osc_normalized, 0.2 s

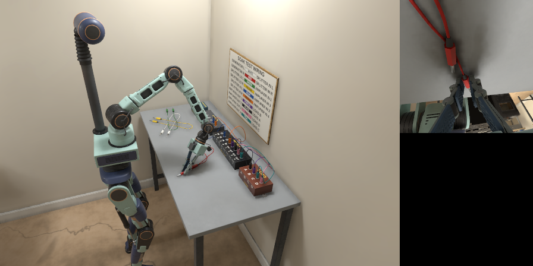R 350 -105 24, -54 -20 -82, 36 -93 0, 14. Base. Camera 41 -1360 1098, 25 80 -54, 95 -30 0

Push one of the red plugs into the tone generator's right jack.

[0.000, 0.000, 0.000, 0.000, 0.000, 0.000, 0.88, 0.000, 0.000, 0.000]
